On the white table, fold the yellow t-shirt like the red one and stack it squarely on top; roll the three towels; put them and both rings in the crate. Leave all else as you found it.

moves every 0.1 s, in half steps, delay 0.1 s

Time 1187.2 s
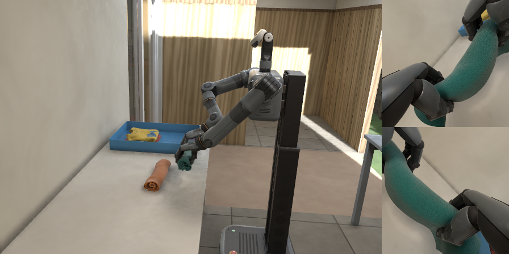C518 R503668667478597503403478487017t517529624i525563625m506562625r487556621e531603757 L497667626478597503589522459021t517470622i525433625m506433624r486436621e579562582

R490508501499498496500 L494508501499498496500
R482518502499494492500 L488518502499496492500
R478522505499494492500 L484522502499494490500
R476522505499494492500 L484522502499494490500
R476522505499494490500 L486522500499494492500
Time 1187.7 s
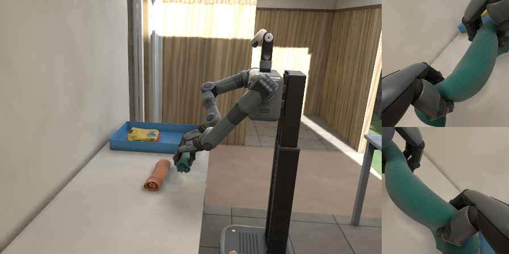C518 R501671667481598502403482485017t517529624i525563625m506562625r487556621e531603759 L496670626481598502590518461021t517470623i525433625m506433624r486437621e575563582

R476520503499494490500 L488522500499494492500e476514501
R478520503499494492500 L488522500499494492500e480516501
R480520503499494492500 L488522500499494492500m500503500
R486512504 L490512501499496496500t501491498
Li499506498
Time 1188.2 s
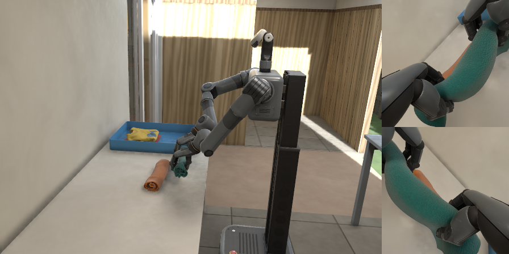C518 R494678668490600501403491479017t517529624i525563625m506562625r487556621e532604760 L492676627491600501594509466021t517470623i525433625m506433624r486437621e567566583

Li499507498m500503499r500502500
hold
hold
R500500500 Lr500502499
Le506504497
